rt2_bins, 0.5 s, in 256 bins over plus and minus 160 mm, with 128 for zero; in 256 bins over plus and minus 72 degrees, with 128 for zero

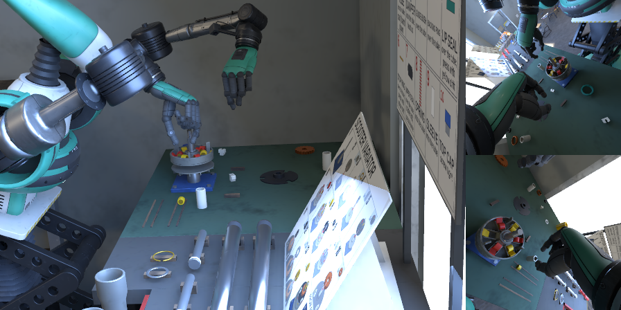R 422 22 143, 3 -31 -95, 100 8 0, 13, tips 14 27 124, 15 66 126, 7 44 74, -10 40 66, -22 39 60. L 529 215 172, 0 0 -100, 34 94 0, 7, tips 15 -31 124, 16 -63 125, 6 -43 74, -10 -41 66, -21 -39 60. Base. Camera 688 -1533 626, -10 94 -32, 99 8 -7

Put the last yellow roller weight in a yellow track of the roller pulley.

0 83 114 124 127 128 57 222 128 128 128 128 128 128 128 128 128 128 128 128 128 128 128 128 128 128 128 128 128 236 128 128 128 128 128 128 128 128 128 128 128 128 128 128 128 128 128 128
